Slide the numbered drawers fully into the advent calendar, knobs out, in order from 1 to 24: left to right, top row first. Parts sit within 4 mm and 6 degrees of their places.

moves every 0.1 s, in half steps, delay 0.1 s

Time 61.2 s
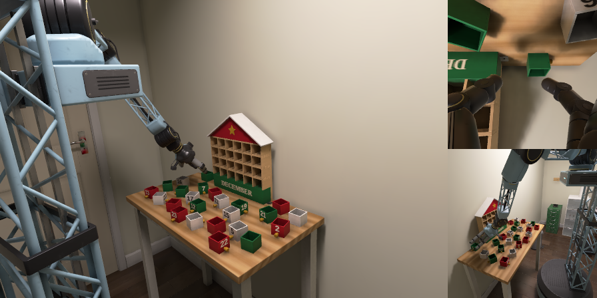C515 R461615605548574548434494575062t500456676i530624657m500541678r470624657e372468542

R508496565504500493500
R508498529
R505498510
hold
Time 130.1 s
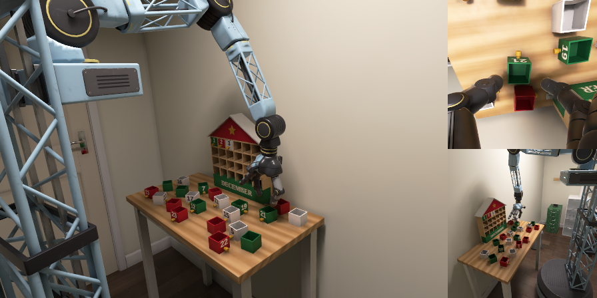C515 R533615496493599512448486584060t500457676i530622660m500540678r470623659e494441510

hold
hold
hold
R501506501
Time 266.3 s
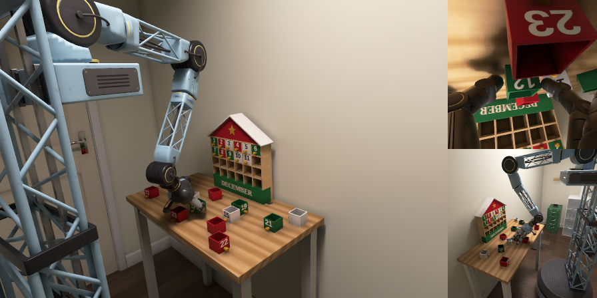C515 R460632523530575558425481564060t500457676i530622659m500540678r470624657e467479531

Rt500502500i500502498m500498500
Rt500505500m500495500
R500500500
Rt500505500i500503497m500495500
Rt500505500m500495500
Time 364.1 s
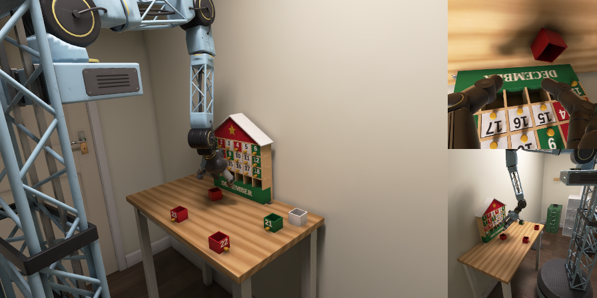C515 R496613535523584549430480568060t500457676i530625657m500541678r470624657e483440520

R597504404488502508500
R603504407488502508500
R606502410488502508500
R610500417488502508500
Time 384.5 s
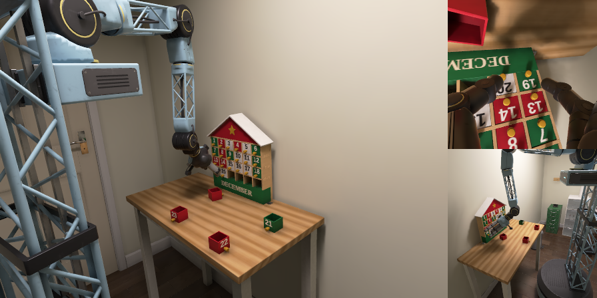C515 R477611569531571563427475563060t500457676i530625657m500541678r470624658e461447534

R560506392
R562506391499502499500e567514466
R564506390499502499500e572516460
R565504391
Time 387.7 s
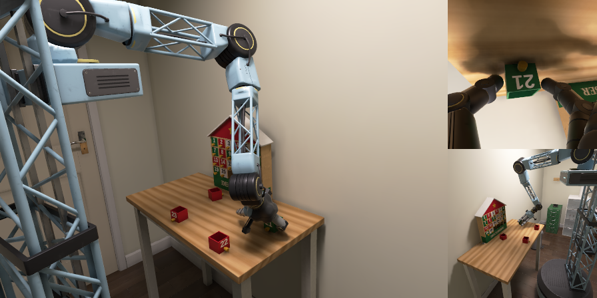C515 R534632478533575557428482567060t500457676i530625657m500541678r470624658e511477492

Rt500505500m500495500
hold
Rt500505500m500495500
Rt500505500m500495500
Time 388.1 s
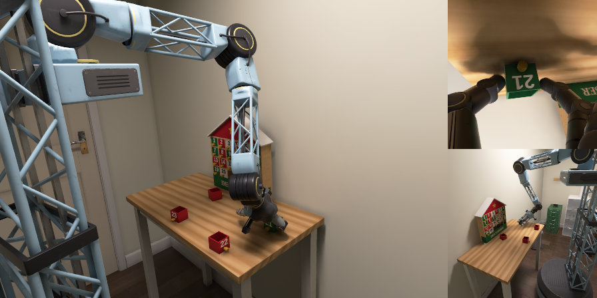C515 R534632478533575557428482567052t500461676i530625657m500536678r470623659e511477492

Rt500501500m500499500
Rt500503499i500498502m500496499r500499500
Ri500495504r500497502
Ri500494505m500495499r500497503
Ri500495504r500499501
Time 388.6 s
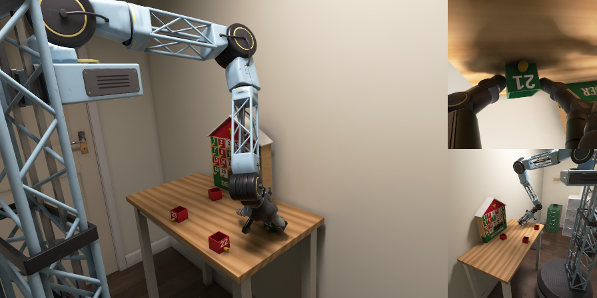C515 R534632478533575557428482567049t500463676i530621660m500535678r470617663e511477492

Ri500494505
Rt500503500i500494505
Rr500499501
R500494500t500504500i500499500m500494499r500499500
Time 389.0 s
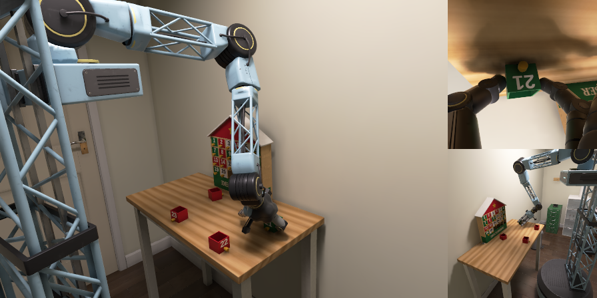C515 R534632478533575557428482567049t500463676i530615665m500535678r470618663e511477492

R500468500t500508498i500501499m500488497r500498501
R500440500t500513497i500498501m500481495r500497502
R497418506i500492505m500481495r500492505
R489414515500498500500t500513497m500481495
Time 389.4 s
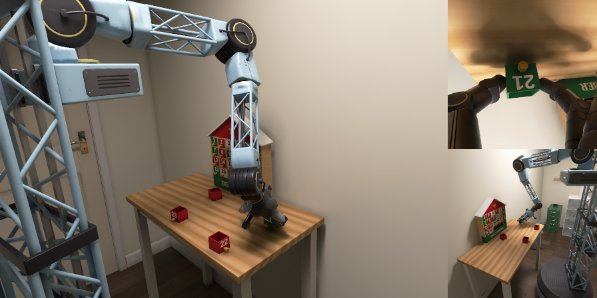C515 R534624478534575557428482567046t500464676i530613666m500533677r470615665e511467494

R471432546501496499500i500492505r500492505
R449460578504494496500i500492505r500492505
R432486603505492494500i500492505r500492505
R426500609505492494500r500492505
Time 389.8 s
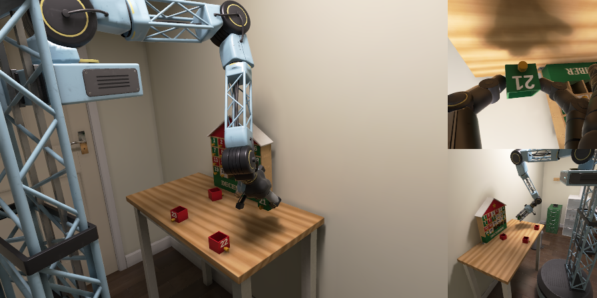C515 R527612489533574559426482565046t500464676i530603673m500533677r470605671e503458503

R425506610505492494500e446502559
R425508610505492494500e447500554
R424508612507492495500e443500556
R424508612507492495500e437504556
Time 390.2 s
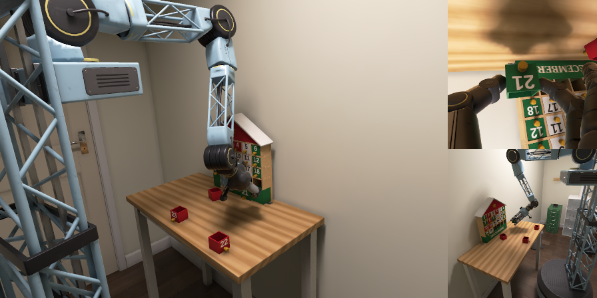C515 R512613512533570563422483560046t500464676i530599675m500533677r470598675e491458515

R424506612505492494500e434504553
R423508609505492494500
R428504607505492494500
R433506604506492497500
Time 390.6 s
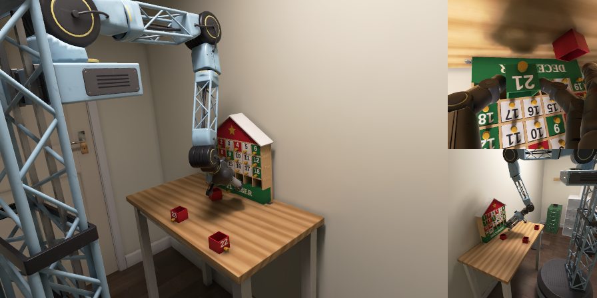C515 R496614535532567567418484555046t500464676i530599675m500533677r470598675e478459526

R450504595506494497500
R472502583503496497500
R504500561
R526500543500498500500
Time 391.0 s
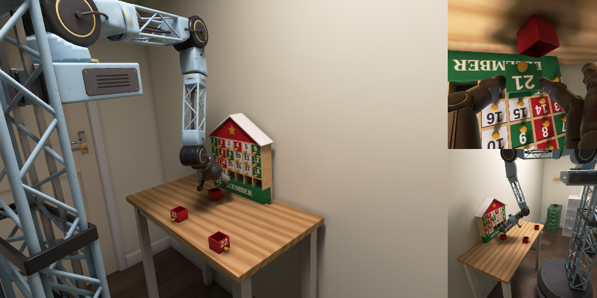C515 R488615554531564570415485551046t500464676i530599675m500533677r470598675e469458531

R525500520
hold
hold
hold
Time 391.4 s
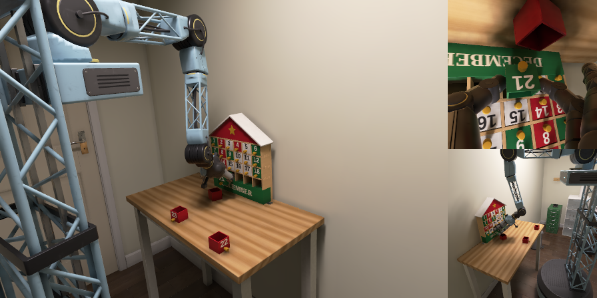C515 R491615558530564570415485550046t500464676i530599675m500533677r470598675e469457531

hold
R503500503500504497500e501506499
R505502507500506494500e494506503
R509502508501506496500
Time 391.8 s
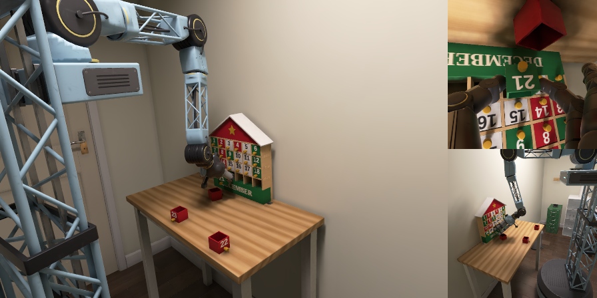C515 R492616558532564570416486552046t500464676i530599675m500533677r470598675e469458531

R510502507
R510502504500500500500
R511504502
R509500505496502504500
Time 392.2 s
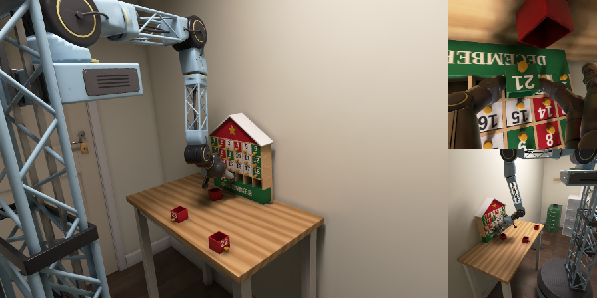C515 R494616559534563570416487553046t500464676i530599675m500533677r470598675e469458531

R506496508493506507500
R506492511490510507500
R505494510490510507500
R505494510492510509500
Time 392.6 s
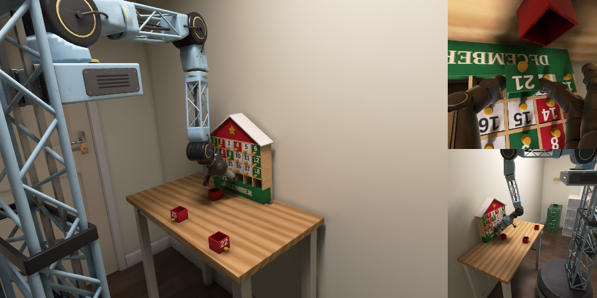C515 R495616561534568565419486558046t500464676i530599675m500533677r470598675e469453531

R506494511493510507500
R506494511495508506500
R505496510497506503500
R505498507
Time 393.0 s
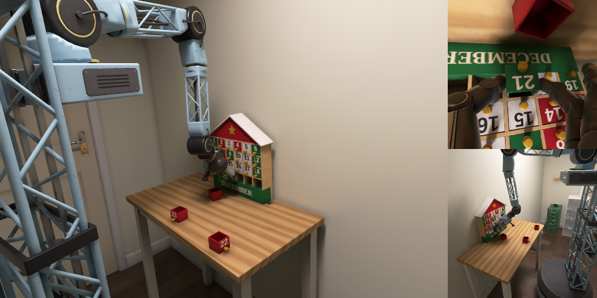C515 R496615563535572560424485563046t500464676i530599675m500533677r470598675e469449531

R506498505499502501500
R504498504
hold
R500500500
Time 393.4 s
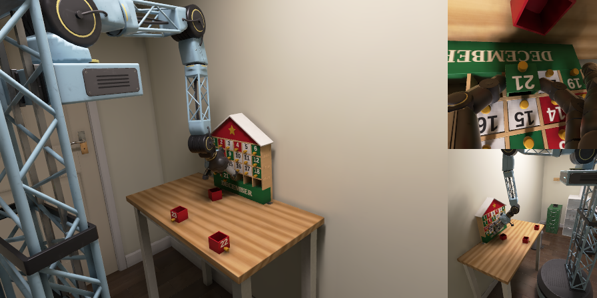C515 R497615564535573559425484564046t500464676i530599675m500533677r470598675e469449530

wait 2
Rt500509498m500488498
Rt500502500m500497500
Rt500499500m500501500
hold
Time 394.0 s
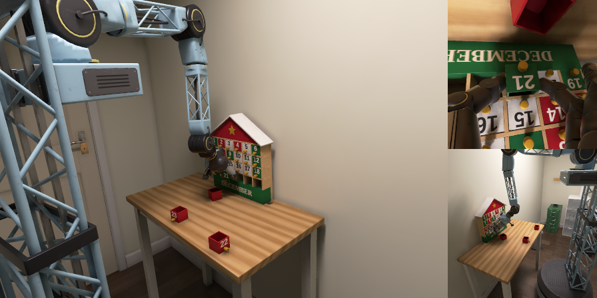C515 R497615564535573559425484564047t500463676i530599675m500534678r470598675e469449530

Rt500499500
Rt500499500m500501500
Rt500496500m500503500
Rt500494500i500511494m500506500r500511494
Rt500495500i500518488m500505500r500518488
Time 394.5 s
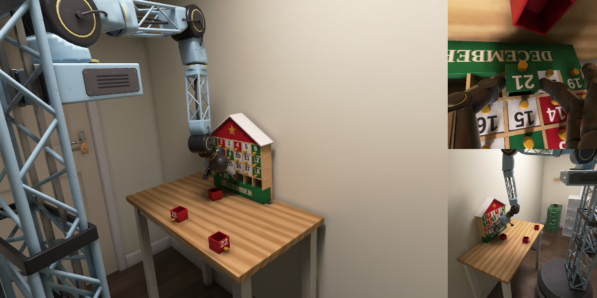C515 R497615564535573559425484564053t500460676i530599675m500537678r470598675e469449530

Rt500497500i500518488m500503500r500519488
R496498496501500501500t500499500i500509493r500515488
R481494482506500505500i500507494r500511492
R465490473509500508500i500506495r500507494
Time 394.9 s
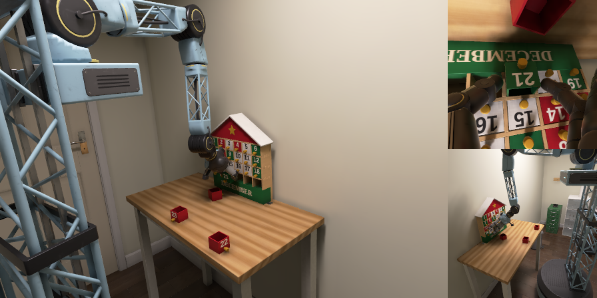C515 R496614564535572560425483564060t500457676i530616664m500540678r470619662e470449530

R455490478509500508500i500508493
R453492495507500507500
R455494519506498505500r500501499e494500503
R465496538e483498509
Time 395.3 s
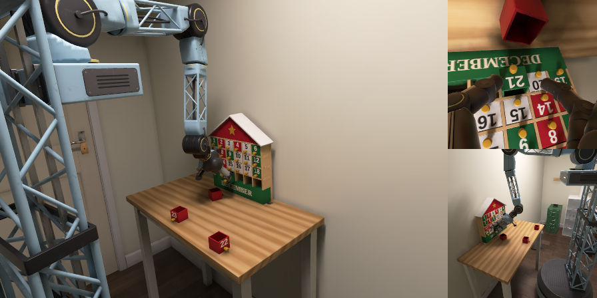C515 R487612561531571563426476563060t500457676i530624658m500540678r470624657e470448529

R489496541e489492506
R510496536
R525496526
R529498522
